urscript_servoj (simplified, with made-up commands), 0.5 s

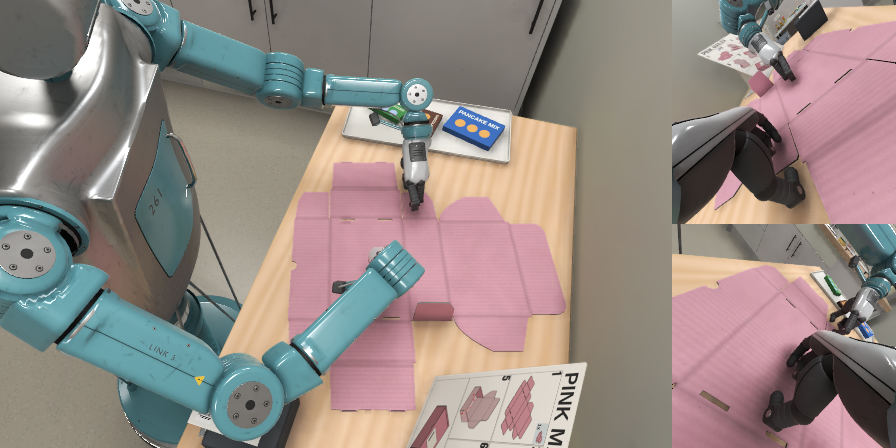R joints 56 20 -57 79 68 -74 -43, 497 -62 2, -1 -14 -99, 6 99 -15, 27, tips 16 17 106, 16 76 107, 6 44 75. L joints 56 15 -23 44 70 -82 -84, 581 168 0, 2 -12 -99, -9 99 -12, 29, tips 16 -17 107, 16 -77 108, 6 -44 74. Torso joints 303. Base. Camera 419 -512 848, 0 58 -81, 100 0 0
right: servoj([0.9797, 0.3446, -0.9918, 1.3707, 1.1905, -1.2940, -0.7498])
right: rq_move(182)
right: set_thumb([0.016, 0.017, 0.106])
right: set_index([0.016, 0.076, 0.107])
right: set_middle([0.006, 0.044, 0.075])
left: servoj([0.9850, 0.2557, -0.3997, 0.7721, 1.2256, -1.4360, -1.4594])
left: rq_move(179)
left: set_thumb([0.016, -0.017, 0.107])
left: set_index([0.016, -0.077, 0.108])
left: set_middle([0.006, -0.044, 0.074])
set_torso([0.303])
set_base([0.000, 0.000, 0.0000])

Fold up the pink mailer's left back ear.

right: servoj([0.9773, 0.3368, -1.0084, 1.3456, 1.1720, -1.2951, -0.7519])
right: rq_move(171)
right: set_index([0.014, 0.085, 0.112])
left: servoj([0.9863, 0.2396, -0.4069, 0.7959, 1.2156, -1.4352, -1.4240])
left: rq_move(178)
left: set_thumb([0.015, -0.016, 0.106])
set_torso([0.302])
set_base([0.000, 0.000, 0.0001])
